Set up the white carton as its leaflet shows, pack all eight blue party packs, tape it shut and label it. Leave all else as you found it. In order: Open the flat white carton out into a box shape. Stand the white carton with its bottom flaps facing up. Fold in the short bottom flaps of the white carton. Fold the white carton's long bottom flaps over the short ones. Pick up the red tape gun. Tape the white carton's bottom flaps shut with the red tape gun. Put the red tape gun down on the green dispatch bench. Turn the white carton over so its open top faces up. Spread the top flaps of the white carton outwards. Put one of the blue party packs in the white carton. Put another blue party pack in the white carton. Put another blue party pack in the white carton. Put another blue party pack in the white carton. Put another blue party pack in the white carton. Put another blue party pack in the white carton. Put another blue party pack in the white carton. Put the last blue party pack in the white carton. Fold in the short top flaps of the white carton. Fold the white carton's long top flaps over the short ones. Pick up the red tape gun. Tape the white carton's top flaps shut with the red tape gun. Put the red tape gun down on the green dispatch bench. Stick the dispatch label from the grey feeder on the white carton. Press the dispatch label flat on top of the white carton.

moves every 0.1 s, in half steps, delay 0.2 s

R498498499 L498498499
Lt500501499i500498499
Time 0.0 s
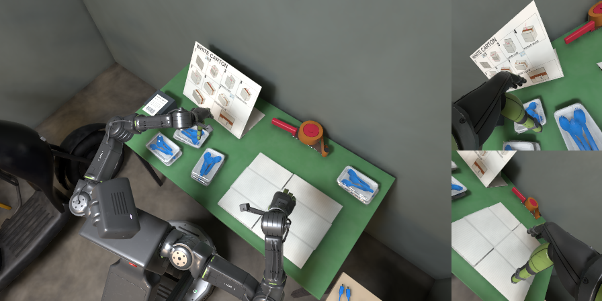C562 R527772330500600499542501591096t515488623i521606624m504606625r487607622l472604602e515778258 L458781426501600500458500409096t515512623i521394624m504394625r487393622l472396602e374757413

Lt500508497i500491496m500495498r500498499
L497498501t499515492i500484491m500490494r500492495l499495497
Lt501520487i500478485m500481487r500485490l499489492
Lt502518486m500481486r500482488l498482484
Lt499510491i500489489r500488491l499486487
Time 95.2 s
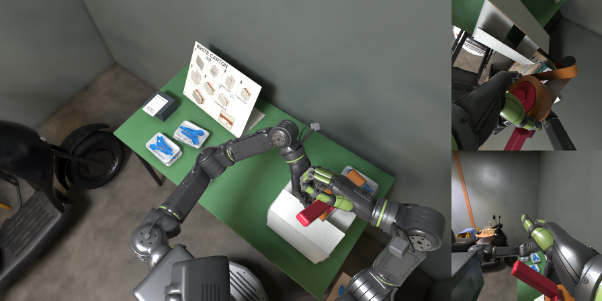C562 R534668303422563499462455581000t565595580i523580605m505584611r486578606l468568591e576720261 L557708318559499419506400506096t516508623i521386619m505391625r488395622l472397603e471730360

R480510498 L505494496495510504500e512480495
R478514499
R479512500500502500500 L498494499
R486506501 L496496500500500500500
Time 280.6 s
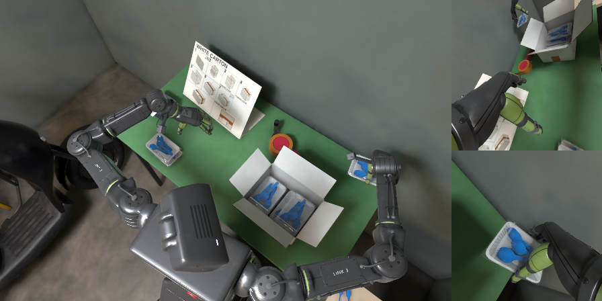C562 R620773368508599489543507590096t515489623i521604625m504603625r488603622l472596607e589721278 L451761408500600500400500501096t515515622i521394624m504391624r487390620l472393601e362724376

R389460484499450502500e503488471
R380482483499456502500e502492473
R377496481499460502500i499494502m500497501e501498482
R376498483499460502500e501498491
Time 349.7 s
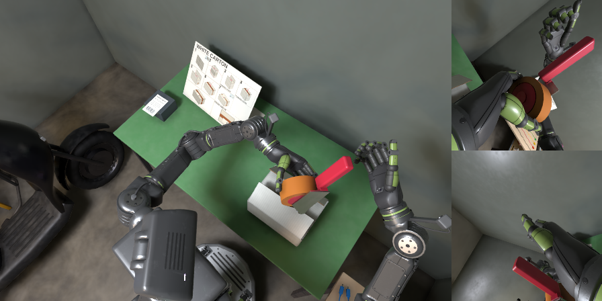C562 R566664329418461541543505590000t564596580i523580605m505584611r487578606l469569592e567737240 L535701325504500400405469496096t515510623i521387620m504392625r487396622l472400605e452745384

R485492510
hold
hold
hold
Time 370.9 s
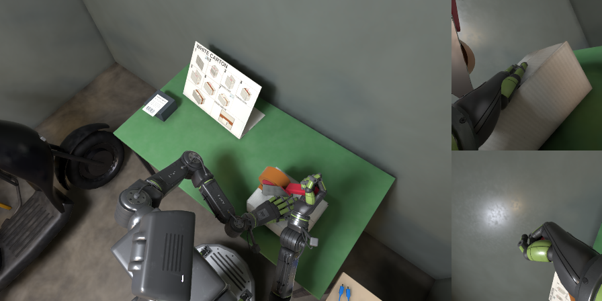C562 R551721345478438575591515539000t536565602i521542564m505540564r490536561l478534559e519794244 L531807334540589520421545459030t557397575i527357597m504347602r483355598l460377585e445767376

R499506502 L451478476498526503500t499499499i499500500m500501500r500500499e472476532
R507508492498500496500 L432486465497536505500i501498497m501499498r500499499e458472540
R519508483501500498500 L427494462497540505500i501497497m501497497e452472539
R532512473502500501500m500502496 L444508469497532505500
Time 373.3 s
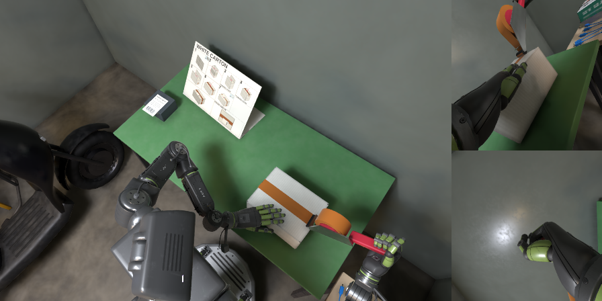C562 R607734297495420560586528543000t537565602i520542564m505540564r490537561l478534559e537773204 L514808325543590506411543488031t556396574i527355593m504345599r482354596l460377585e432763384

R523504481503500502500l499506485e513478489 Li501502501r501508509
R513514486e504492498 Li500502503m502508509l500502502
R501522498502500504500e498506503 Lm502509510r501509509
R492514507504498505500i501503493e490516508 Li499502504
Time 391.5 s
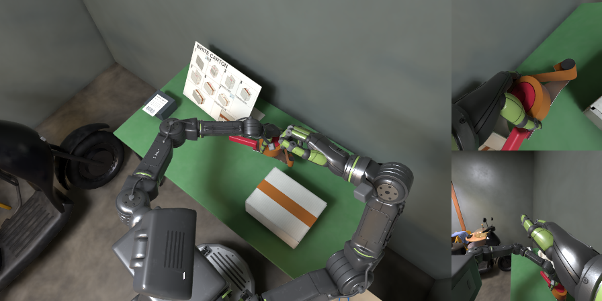C562 R524662327423563503467455583000t565595580i523580605m505584611r487579605l468568591e562710271 L530799412501600493419497442096t516508623i521388619m504391625r488394622l472397603e434738394

L499494497
hold
hold
hold
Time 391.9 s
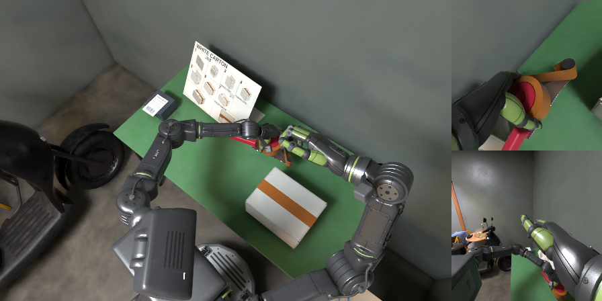C562 R524662327423563503467455583000t565595580i523580605m505584611r487579605l468568591e562709271 L530801414502600497417500444096t516508623i521388619m504391625r488394622l472397603e432740394

hold
R500500496 L500490496t495476501
hold
hold
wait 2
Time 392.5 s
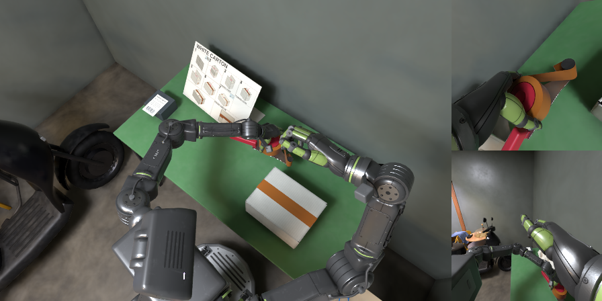C562 R524663327423563503467455583000t565595580i523580605m505584611r487579605l468568591e562710271 L530800413503600497418500443096t516508623i521388619m504391625r488394622l472397603e432740394

B503500498
B513499491
B525499483
B535498476
B540497473
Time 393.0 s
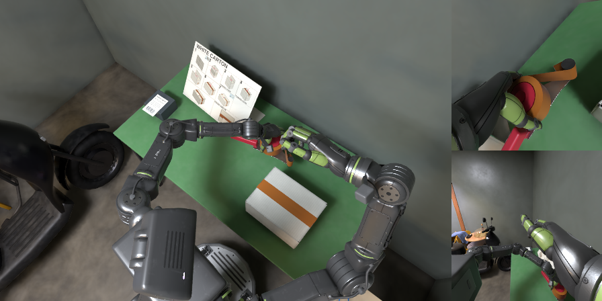C562 R525662326423564504467455583000t565595580i523580605m505584611r487579605l468568591e563710271 L532800413503600497417501444096t516508623i521388619m504391625r488394622l472397603e435740396

L504498500t494476501r504510502 B539497473
B531498478
B518499487
hold
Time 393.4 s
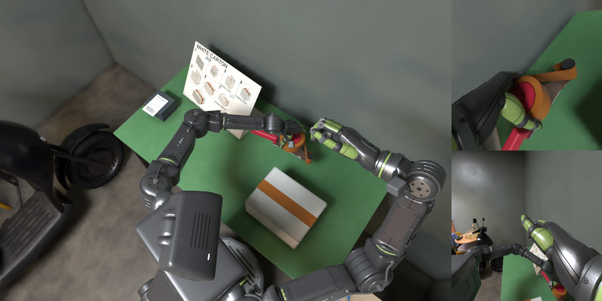C562 R544663332423563509474456586000t565595580i523580605m505584611r487579605l468568591e575710272 L557801417502600496413500451096t516508623i521388619m504391625r488394622l472397603e457740406

hold
hold
hold
hold
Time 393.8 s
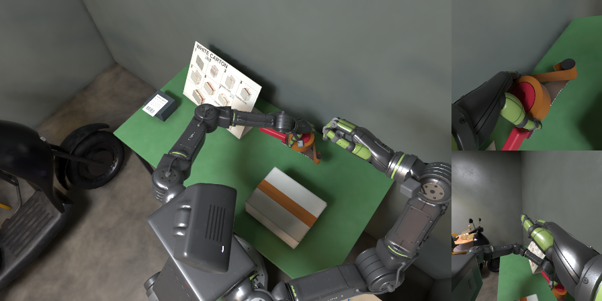C562 R546662331424563512476455586000t565595580i523580605m505584611r487579605l468568591e579710271 L562800417502600497412500453096t516508623i521388619m504391625r488394622l472397603e463739409

hold
hold
hold
hold
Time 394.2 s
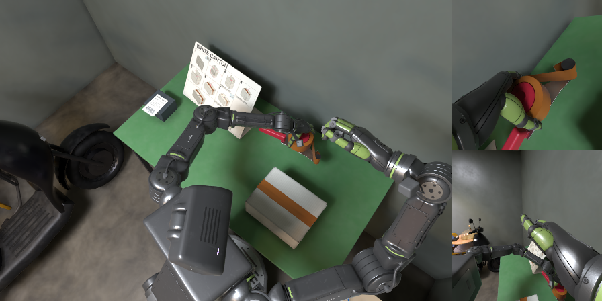C562 R547663332423563511476455586000t565595580i523580605m505584611r487579605l468568591e578710272 L563801417502600497412500453096t516508623i521388619m504391625r488394622l472397603e464740408

hold
L512510512500502500500
L526522527500504500500
L534528534501506503500
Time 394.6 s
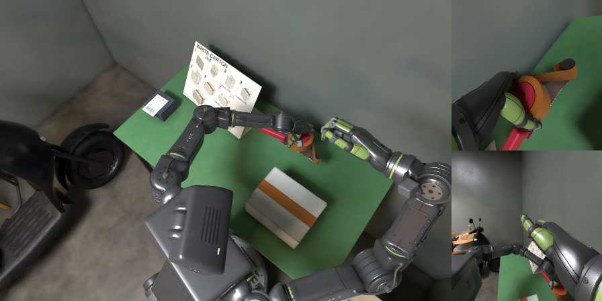C562 R546663331423563511476455586000t565595580i523580605m505584611r487579605l468568591e578710272 L562800417502600497412500453096t516508623i521388619m504391625r488394622l472397603e463740409

L536526537502508501500
L532530533502506501500
L525532529502504501500
L514534515
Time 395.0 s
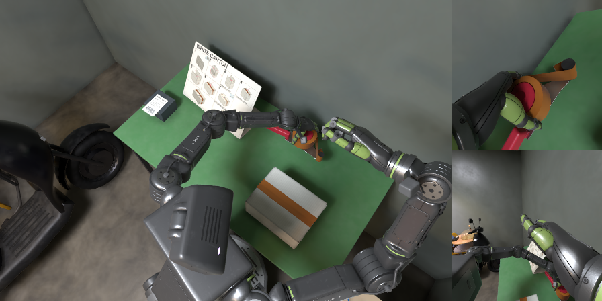C562 R547663332423563511476455586000t565595580i523580605m505584611r487579605l468568591e578710272 L569807424501600496410499457096t516508623i521388619m504391625r488393622l472397603e472743404

L504536505
L497532498
L497520498t494482502i499518506m500516502r503508502
L497508498t498494501i499506502m500505501r501503501
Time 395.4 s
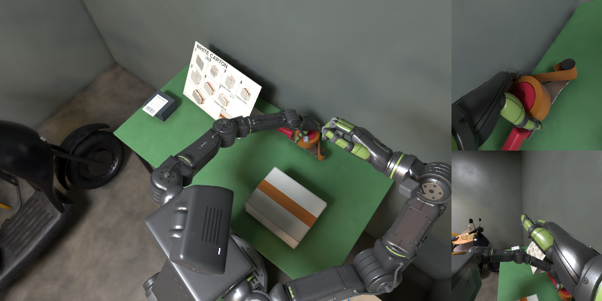C562 R547663331423563511476455586000t565595580i523580605m505584611r487579605l468568591e578710272 L573816428500600496409499459096t516508623i521388619m504391625r488393622l472397603e481747397

Lt500501500i500499499m500499499r500499499l500499500
Lt501502500i499497498m500497498r500497498l500497498
Lt500504499i499496497m500496497r500496497l500496497
Lt500513494i499488490m500490492r501491494l500490493
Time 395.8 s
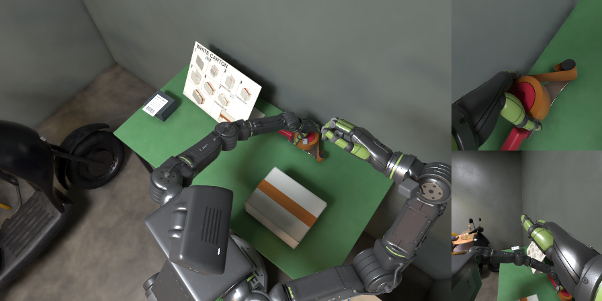C562 R547663331423563511476455586000t565595580i523580605m505584611r487579605l468568591e578710272 L573819428501600497409499458096t516510623i522386619m504389625r488392621l472397603e482749395

Lt498516491i499486488r500490494
Lt496511493i500491494m500496497r500493496
Lt499503498i500501502m500501501r499498499l499496497
Lt501497501i500507507l499496497
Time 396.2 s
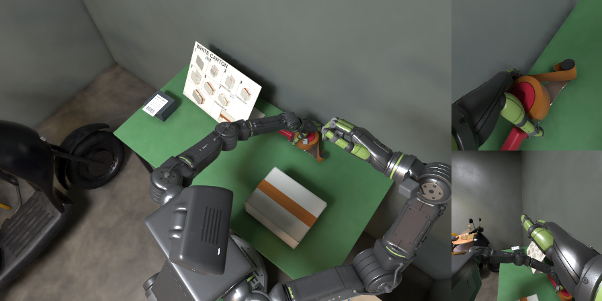C562 R547663331423563511476455586000t565595580i523580605m505584611r487579605l468568591e578710272 L573819428500600497409499458096t516522618i521375610m504381618r488384616l473391599e482749395

Li500510508
Li500508506m500501500
hold
hold
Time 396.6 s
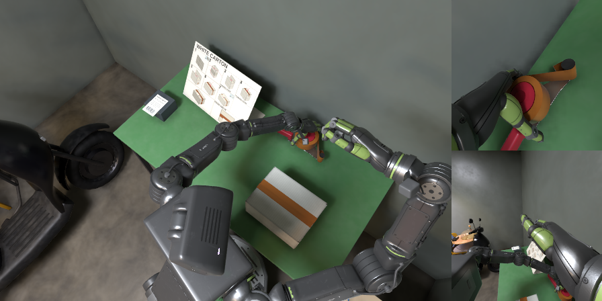C562 R547663331423563511476455586000t565595580i523580605m505584611r487579605l468568591e578710272 L573819428500600497409499458096t515524616i521378614m504381619r487382615l472386595e482749395

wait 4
L495498497
L495500497
hold
hold
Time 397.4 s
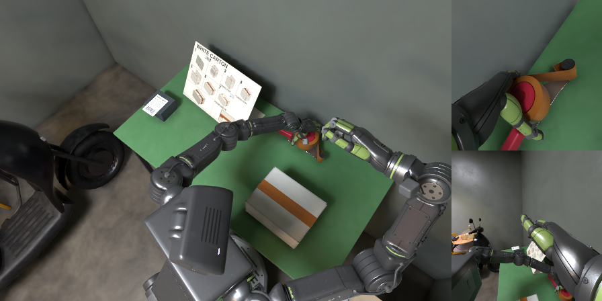C562 R547663331423563511476455586000t565595580i523580605m505584611r487579605l468568591e578710272 L573819428500600497409499458096t515523617i521382617m504382618r487382615l472385594e482749395

hold
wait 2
L498496496
Le504510493
Le502518489
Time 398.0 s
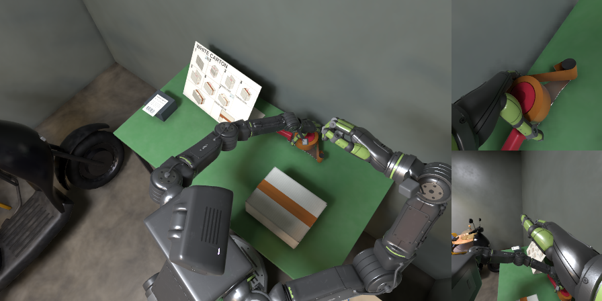C562 R547663331423563511476455586000t565595580i523580605m505584611r487579605l468568591e578710272 L573819428500600497409499458096t515523617i521383617m504382618r487382615l472385594e482749395

L496498495500502500500e503522488
Le505520484
Le506518482
Le507518483
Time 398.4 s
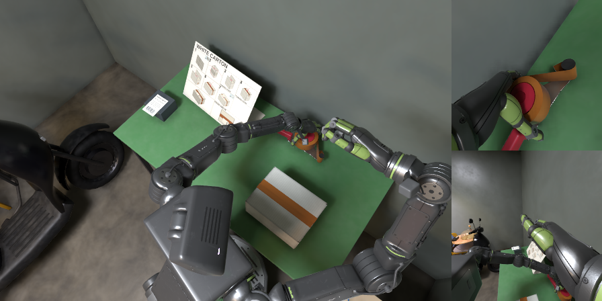C562 R547663331423563511476455586000t565595580i523580605m505584611r487579605l468568591e578710272 L573819428500600497409499459096t515523617i521383617m504382618r487382615l472385594e481752394

Le507518483
L498498496e507516483
Le508510486
hold
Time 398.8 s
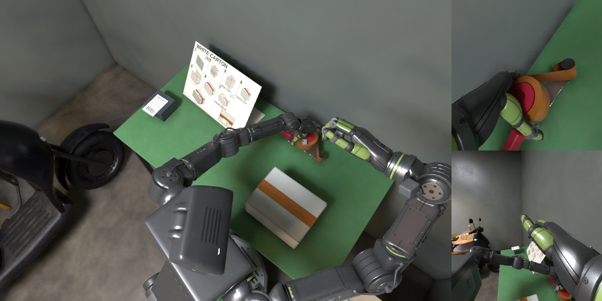C562 R547663331423563511476455586000t565595580i523580605m505584611r487579605l468568591e578710272 L573819428500600497409499459096t515523617i521383617m504382618r487382615l472385594e481756391

hold
hold
Rt499501499i500503503m500501501
Rt497503498i501520508m499512506r500504503l500501501
Rt496505496i502539508m499534510r499523509l499510506
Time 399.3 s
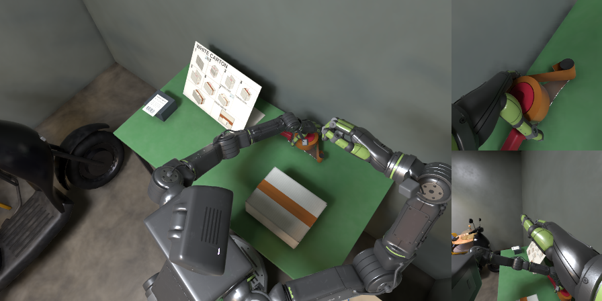C562 R547663331423563511476455586000t565595580i523580605m505584611r487579605l468568591e578710272 L573819428500600497409499459096t515523617i521383617m504382618r487382615l472385594e482758390

Rt496505497i503553493m499555499r497545506l496528508
Rt496505496i502542485m500555485r497553495l494543500
Rt495504498i501522487m500531487r497540486l494540491
Rt495503498i500509492m500513490l496526487
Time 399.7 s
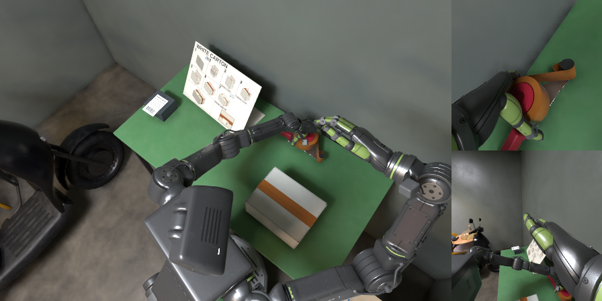C562 R547663331423563511476455586013t561600577i526628609m504628618r485612615l466587599e578710272 L573819428501600497409499459096t515523617i521383617m504382618r487382615l472385594e482758390

Rm500505495r499509492l498512491
Rr499505495l499505495
R503512495499502497500 L498488499
R511532490501506494500 L500474500
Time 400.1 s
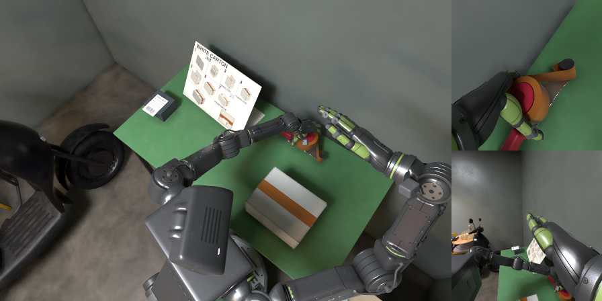C562 R547663331423563511476455586029t556604574i526643598m504652604r483642600l461622586e578710272 L573819428501600497409499459096t515523617i521383617m504382618r487382615l472385594e482758390

R520560482503510488500r500501499 L503456499
R529584475503512483500 L501444498
R535598472502514480500 L493434492
R538606471501516478500 L484428484
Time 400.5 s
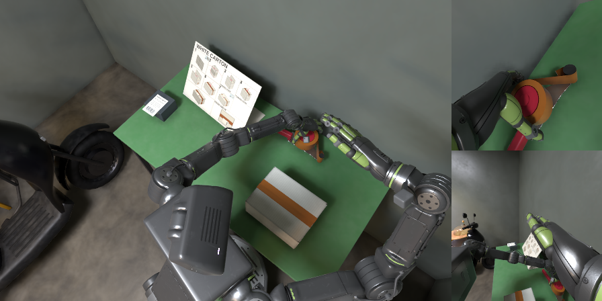C562 R550672329428568516478456587030t556604574i526643597m504653602r482645597l460623585e580715267 L574813429501600497409499459096t515523617i521383617m504382618r487382615l472385594e481757391

R538608471501518478500 L479436481
R538610471501518478500 L479448481i500501501m500501501r500501501l500501501
R538610471501516478500e487562419 L472462484495502497500t500492505i500512507m500512507r500512507l500511508
R538610471502516476500 L458472489490504494500t500489506
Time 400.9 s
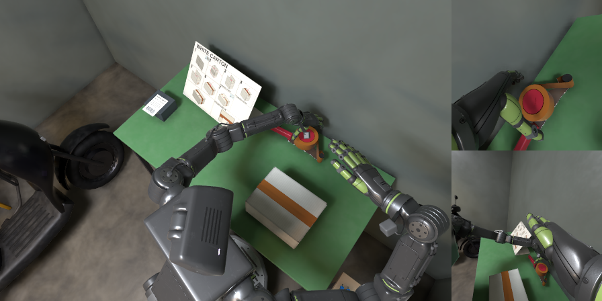C562 R560696324442578526482458589030t556604574i526643597m504653602r482645597l460623585e582730253 L571800426501600498409500459096t515523617i521383617m504382618r487382615l472385594e475756396

R538610471502516476500 L433472491484508488500i500513507m500513505r500512505l500510507
R537610473501516478500 L408462488481510482500t500491504i500512503m500512502r500511502l501509505
R536608475503516479500 L390456487478510478500t500488502i500511501m500512500r500513500l501507504
R536608475503518479500 L381456486478510473500t500490502i500510500m500512500r500512500l500506503
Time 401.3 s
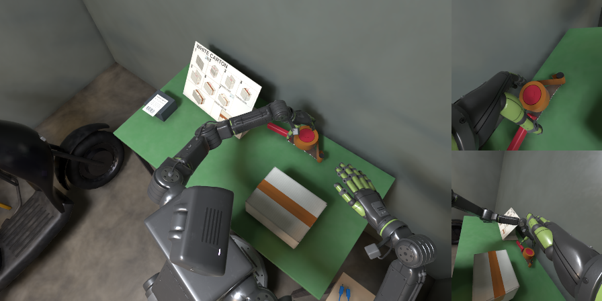C562 R570721318460585533487458590030t556604574i526643597m504653602r482645597l460623585e578744235 L560793423507599490407503462096t515514622i521395625m504395625r487395621l472396603e464758401

R537610473501518478500 L376460490480508470500t500493501m500511500r500512500l500506503
R538612471501518478500 L374466494483504469500t500488500i500508499m500512500r500513500l500509503e343490499
R536602475501516478500 L380472499488500472500t500489500i500511500m500512500r500512500l500508503
R529586478501512482500 L391478504494498475500t500490500i500512500m500512500r500512500l500511502e363456485
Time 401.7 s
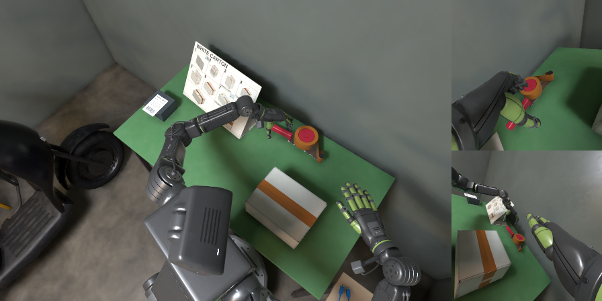C562 R579745312479589539492458590030t556604574i526643597m504653602r482645597l460623585e568754218 L535784419526594476407517467078t515503625i521408626m504410625r487410622l472405607e434762404

R524572482502510485500 L400484504495498476500t500490500i500512500m500512500r500511500l500514501e376444478
R519552488502508489500 L415490506498496480500t500490500i500511500m500505500r500505500
R511532493500506493500 L429492507500494484500t500491500i500505500m500505500r500504500l500508499
R507522495500504496500 L436492507502494485500t500500499i500501500m500501500e437484465
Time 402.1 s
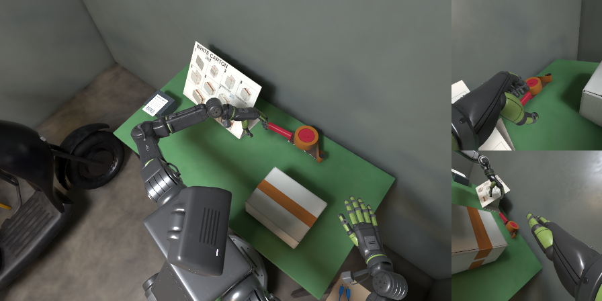C562 R586763308494591542495458590030t556604574i526643597m504653602r482645597l460623585e558759208 L513780419542586473412532465050t515489625i521423626m504425625r487425622l472420610e403753401

R506518494499502497500 L434494506504494486500t501493499i500505499m500505499e445522447
R503510495499502497500 L420496514506492482500t500496500i500502500m500501500
L402496526509486480500
R497498498 L390500542514482480500t500494500i500502500m500501500
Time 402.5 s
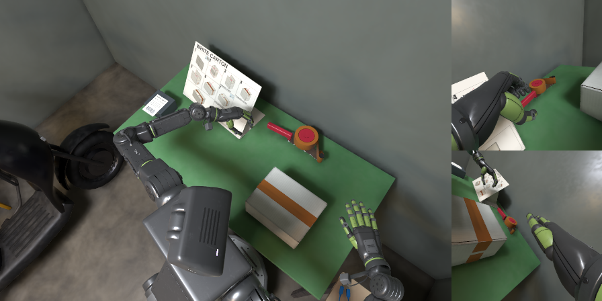C562 R588768307498591542496458591030t556604574i526643597m504653602r482645597l460623585e556761206 L500778421553581477418543462038t515482624i521428625m504429625r487427622l472426609e388749393

L389502555518478481500t500499500i500499500m500499500
L398508568521476484500e498560427
L409512577523474488500e510546450
L415512582526472492500e519540467
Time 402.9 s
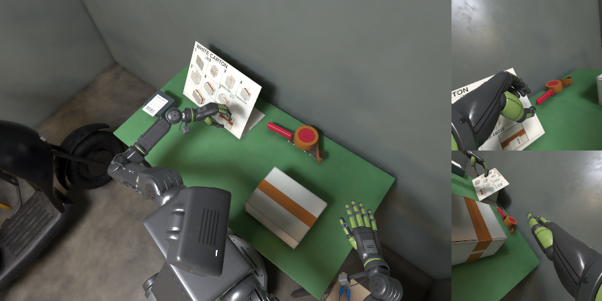C562 R587768307498591542496458591030t556604574i526643597m504653602r482645597l460623585e555761206 L477777432567574495432559457033t515477624i521429625m504429625r487427622l472426609e381765371

L416510585528470496500e525536477
L419510580530472501500e524532486
L425508572530472504500e525526494
L442508559525476505500e520518498
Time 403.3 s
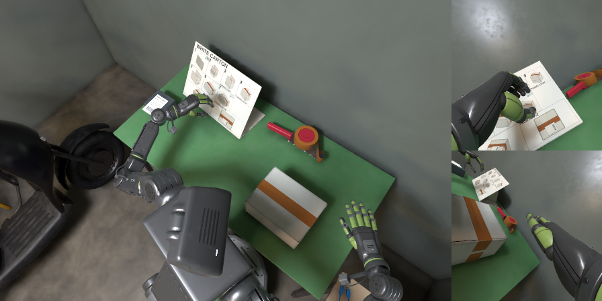C562 R587768307498591542496458591030t556604574i526643597m504653602r482645597l460623585e555761206 L458779451569568524444571457036t515478624i521428625m504428625r487427622l472426609e384774363

L460504541519482504500
L477502524510490503500
L490500508503496502500
hold
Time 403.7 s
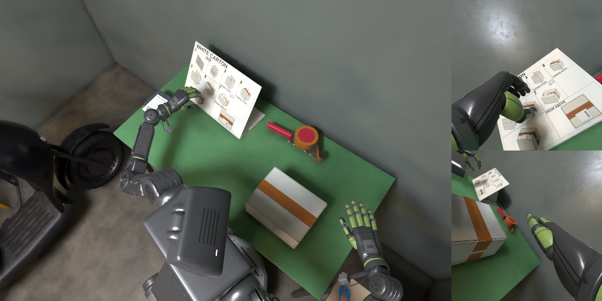C562 R587768307498591542496458591030t556604574i526643597m504653602r482645597l460623585e555761206 L447781463562564545449577461036t515478624i521428625m504428625r487427622l472426609e389779362

L501498498
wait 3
R502500501 L504500500
hold
hold
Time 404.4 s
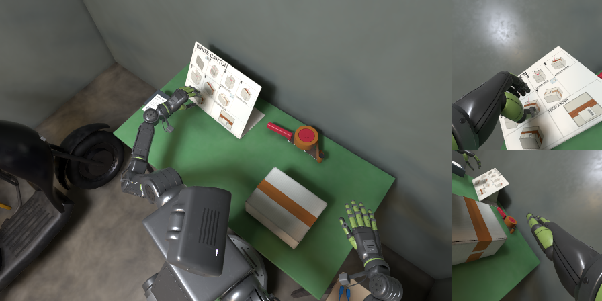C562 R587768307498591542496458591030t556604574i526643597m504653602r482645597l460623585e555761206 L446781464561565546448576461036t515478624i521428625m504428625r487427622l472426609e389779363

R501498498
hold
B499501502
B494506512
B484516529
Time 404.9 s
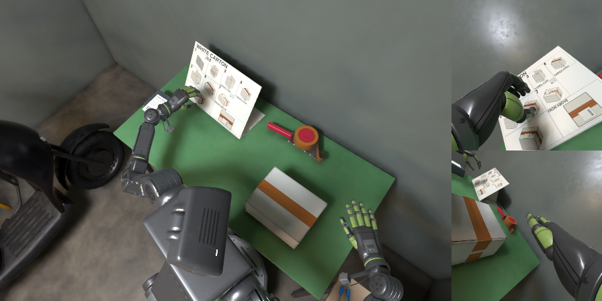C562 R588768307498591542496458591030t556604574i526643597m504653602r482645597l460623585e556761206 L447781464561565546448576461036t515478624i521428625m504428625r487427622l472426609e389779363

B474525546
B468530557
L486502501501500498500 B466532561
B468530557
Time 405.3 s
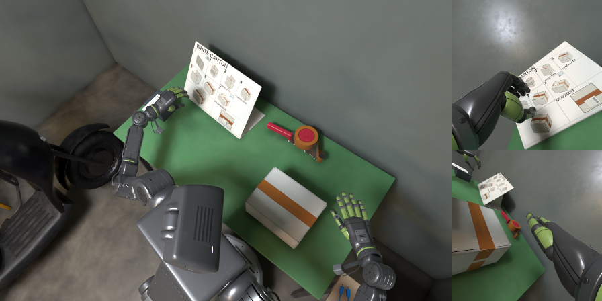C562 R579769318494591542489458590030t556604574i526643597m504653602r482645597l460623585e553761214 L426781463557565550451576457036t515478624i521428625m504428625r487427622l472426609e375779358

B475524545
B485514528
hold
hold
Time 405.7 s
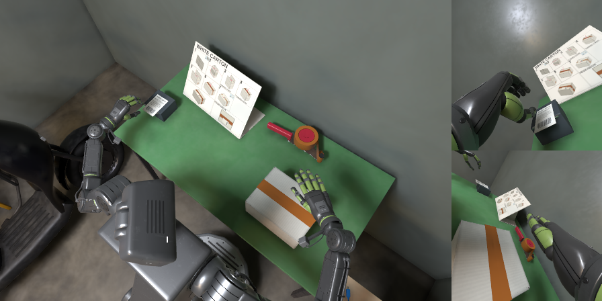C562 R551767338489591540474458587030t556604574i526643597m504653602r482645597l460623585e546761232 L376782456549564559460577450036t515478624i521428625m504428625r487427622l472426609e347779344

hold
hold
hold
hold
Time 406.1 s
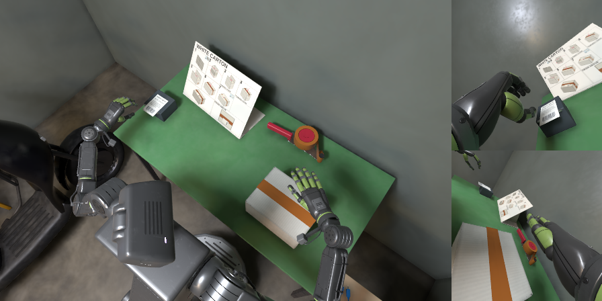C562 R551769339487591540473458587030t556604574i526643597m504653602r482645597l460623585e545761233 L374781455547564560460576450036t515478624i521428625m504428625r487427622l472426609e344779342

hold
hold
hold
L505516507
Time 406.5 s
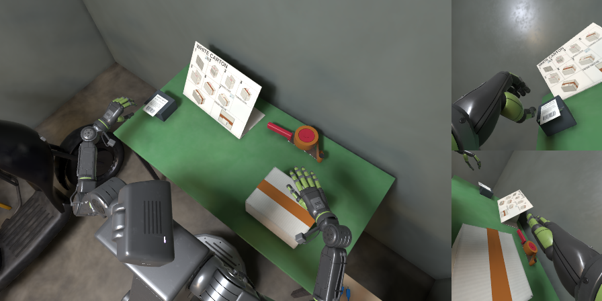C562 R550768339488591540473458587030t556604574i526643597m504653602r482645597l460623585e545761233 L373781455547564560460577450036t515478624i521428625m504428625r487427622l472426609e344779342

L507536516
L508552521
L511560525
L513562526500498500500
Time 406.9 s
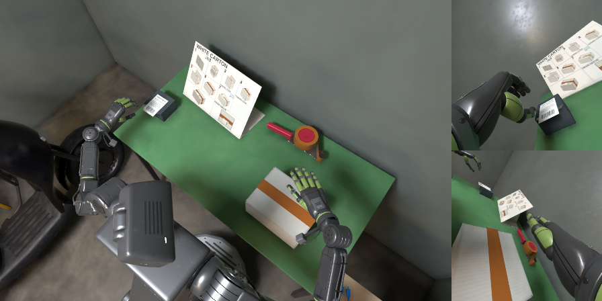C562 R550768339488591540473458587030t556604574i526643597m504653602r482645597l460623585e545761233 L374785456547564560460577450036t515478624i521428625m504428625r487427622l472426609e346781344

L514556524
L512546523
L513534521
L514526520
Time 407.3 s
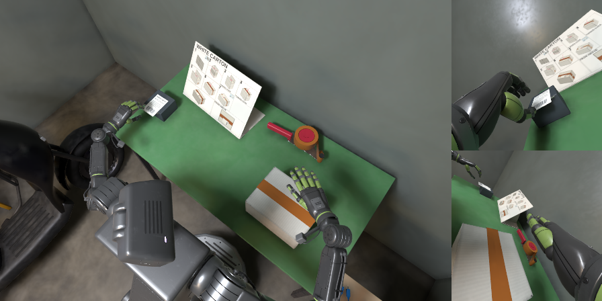C562 R550768340488591540473458587030t556604574i526643597m504653602r482645597l460623585e545761233 L376798462547564561461577449036t515478624i521428625m504428625r487427622l472426609e354785350

L515520518
L513514514
L508508510
L506506506
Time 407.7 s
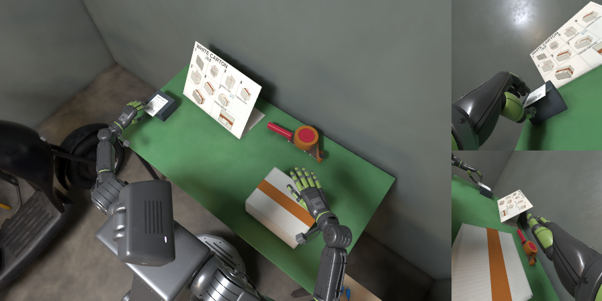C562 R550768340488591540473458587030t556604574i526643597m504653602r482645597l460623585e545761233 L380805467547564561461577449036t515478624i521428625m504428625r487427622l472426609e360786356

L504506505
L503502502
hold
hold
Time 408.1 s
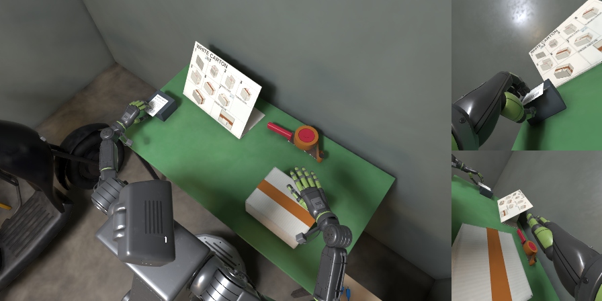C562 R550768340488591540473458587030t556604574i526643597m504653602r482645597l460623585e545761233 L381807469547564561461577449036t515478624i521428625m504428625r487427622l472426609e361786358

Lt500495500i500505500m500505500r500505500l500506500
hold
Li500505500m500505500r500505500
Lt500496500i500505500m500505500r500505500l500505500
Lt500496500i500505500m500505500r500505500l500505500
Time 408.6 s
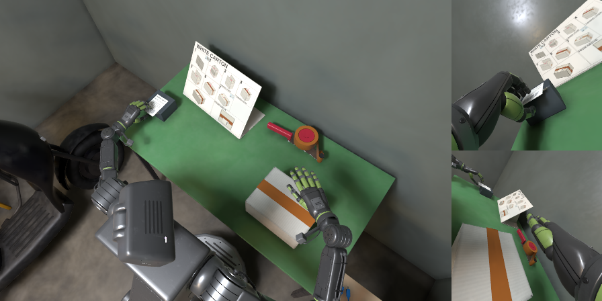C562 R550768340488591540473458587030t556604574i526643597m504653602r482645597l460623585e545761233 L381807469547564561461577449027t515474624i521432625m504432625r487431622l472431609e361786358

Lt500496500i500505500m500505500r500505500l500505500
Lt500496500i500505500m500505500r500505500l500505500
Lt500496500i500505500m500505500r500505500l500505500
Lt499496500i500505500m500505500r500505500l500505500
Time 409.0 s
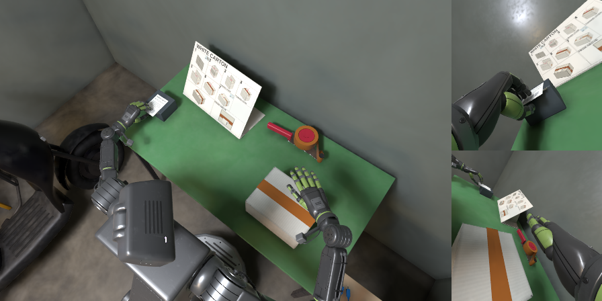C562 R550768340488591540473458587030t556604574i526643597m504653602r482645597l460623585e545761233 L381807469547564561461577449019t515471624i521437625m504437625r487437622l472436609e361786358

Lt499496500i500506500m500505500r500505500l500505500
Lt500496500i500506500m500505500r500505500l501505500
Lt500495500i500506500m500505500r500505500l501505500
Lt500495500i500503500m500500499r500505500
